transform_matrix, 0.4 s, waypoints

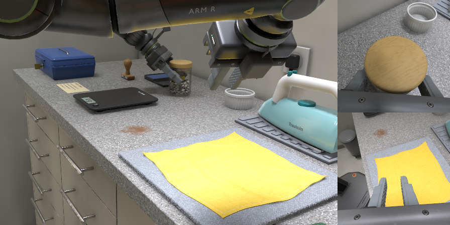R 565 110 210, -35 61 -71, 87 50 0, 24. L 374 746 58, 76 0 -64, 0 -100 -1, 74. Camera 610 -489 352, -20 93 -32, 97 23 3
right matrix: -0.353 0.868 -0.350 0.565 0.615 0.497 0.612 0.110 0.705 0.001 -0.709 0.210; gripper: 0.024
left matrix: 0.644 -0.005 0.765 0.374 -0.008 -1.000 0.001 0.746 0.765 -0.007 -0.644 0.058; gripper: 0.074

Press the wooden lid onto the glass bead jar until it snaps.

right matrix: -0.353 0.868 -0.350 0.565 0.614 0.497 0.613 0.110 0.706 0.001 -0.709 0.210
left matrix: 0.645 -0.005 0.764 0.374 -0.007 -1.000 -0.001 0.745 0.764 -0.005 -0.645 0.058; gripper: 0.092
